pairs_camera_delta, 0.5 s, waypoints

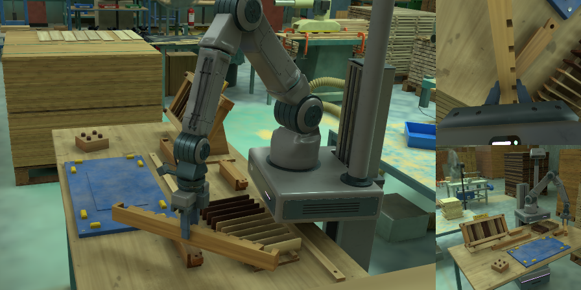R -71 216 1270, -4 94 35, 46 -30 84, 32. Base. Camera 754, 4 -94 -35

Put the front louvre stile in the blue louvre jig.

position x=-135 y=-76 z=+126 rotation rx=-1.0 ry=+31.1 rz=+11.5 grip=-32 | base forward=+0 left=+0 turn_left=+0.0
